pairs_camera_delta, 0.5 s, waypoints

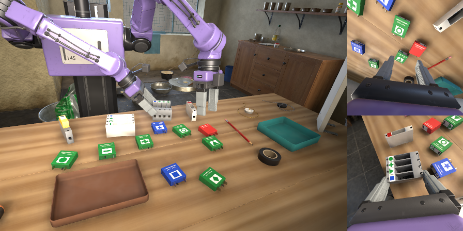R -83 -37 778, 61 66 43, 9 48 -87, 89. L 108 -20 640, 1 96 27, 65 -21 73, 58. Camera 382, 7 -88 -47

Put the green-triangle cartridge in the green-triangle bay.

R: position x=+0 y=+0 z=+0 rotation rx=-0.2 ry=+0.0 rz=-0.1 grip=-11 | L: position x=+14 y=+55 z=-14 rotation rx=-5.1 ry=+20.0 rz=-2.0
